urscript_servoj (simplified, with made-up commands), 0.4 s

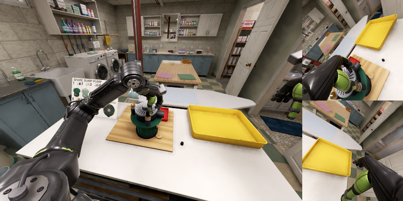R joints 119 44 -94 84 -96 81 -137, 577 -239 1209, -1 0 -100, 100 -4 -1, 96, tips 15 -12 123, 21 106 124, 4 106 125, -13 107 122, -28 104 102. L joints 73 50 -42 122 67 -102 45, 451 207 1121, 1 1 -100, -98 19 0, 32, tips 15 -23 124, 24 -70 125, 6 -70 125, -10 -41 66, -21 -39 59. Torso joints 434. Base. Camera 102 42 1423, 74 39 -55, 47 -88 0
right: servoj([2.0749, 0.7600, -1.6365, 1.4605, -1.6701, 1.4156, -2.3995])
right: rq_move(0)
right: set_thumb([0.015, -0.012, 0.123])
right: set_index([0.021, 0.106, 0.124])
right: set_middle([0.004, 0.106, 0.125])
right: set_ring([-0.013, 0.107, 0.122])
right: set_little([-0.028, 0.104, 0.102])
left: servoj([1.2784, 0.8809, -0.7301, 2.1279, 1.1768, -1.7841, 0.7913])
left: rq_move(171)
left: set_thumb([0.015, -0.023, 0.124])
left: set_index([0.024, -0.070, 0.125])
left: set_middle([0.006, -0.070, 0.125])
left: set_ring([-0.010, -0.041, 0.066])
left: set_little([-0.021, -0.039, 0.059])
set_torso([0.434])
set_base([0.000, 0.000, 0.0000])

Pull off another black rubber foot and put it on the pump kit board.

right: servoj([2.0740, 0.7586, -1.6370, 1.4580, -1.6706, 1.4151, -2.4007])
left: servoj([1.2571, 0.9760, -0.6694, 2.1337, 1.2552, -1.7706, 0.7217])
left: rq_move(170)
left: set_thumb([0.015, -0.024, 0.124])
left: set_little([-0.022, -0.039, 0.060])
set_base([0.000, 0.000, -0.0001])
